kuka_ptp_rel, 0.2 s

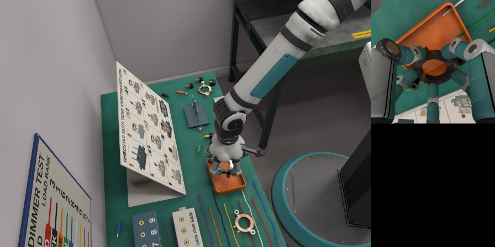R joints -26 47 96 0 37 4, 564 249 80, 0 0 -100, 93 38 0, 49, tips 0 -30 146, 30 -10 146, 20 27 146, -20 27 146, -28 -10 146. Torso joints 753. Camera 555 717 884, 16 -60 -78, -98 -17 -7

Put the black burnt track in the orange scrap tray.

PTP_REL {A1 -0.06, A2 2.56, A3 -1.17, A4 -0.06, A5 -1.28, A6 0.62}
GRIP(33.8)
